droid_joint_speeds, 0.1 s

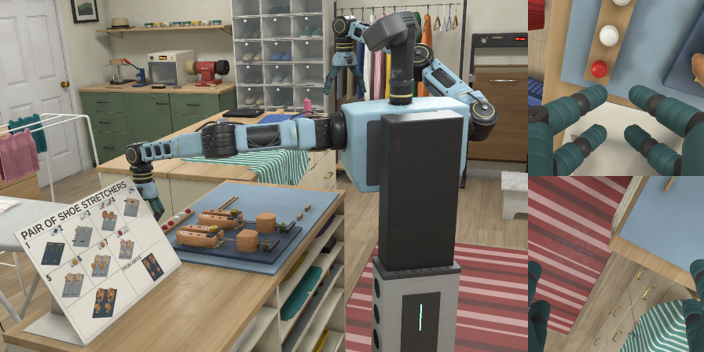R joints 127 -16 -109 28 133 -108 -44, 464 59 1296, 1 1 -100, 0 100 1, 112, tips 19 -66 131, 19 66 131, -19 66 131, -19 -66 131. L joints 76 106 -95 59 -84 81 -148, 144 756 974, -12 2 -99, -18 -98 0, 15, tips 19 17 130, 19 -14 129, -19 -15 129, -19 15 129. Torso joints 756. Base. Camera -1408 498 1605, 95 -7 -31, -9 -99 -5

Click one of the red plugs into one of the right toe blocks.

[0.01, 0.02, 0.00, 0.03, 0.00, 0.01, 0.01, 0.00, 0.000, 0.000, 0.000, 0.000, 0.000, 0.000, 0.000, 0.000, 0.000, 0.000, 0.000, 0.000, 0.00, -0.09, -0.22, -0.14, 0.18, -0.15, -0.13, 0.77, 0.000, 0.000, 0.000, 0.000, 0.000, 0.000, 0.000, 0.000, 0.000, 0.000, 0.000, 0.000, 0.000, 0.000, 0.000, 0.00]
